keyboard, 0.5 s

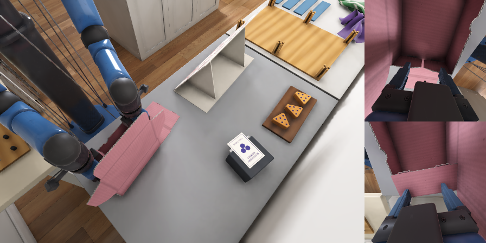R -279 652 150, 0 100 -1, 84 0 -54, 80. L -165 667 329, 0 100 0, -83 0 55, 75. Base. Camera 748, 0 89 46, 100 0 0

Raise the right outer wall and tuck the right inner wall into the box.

R> d12 f23 w17 k2 j1
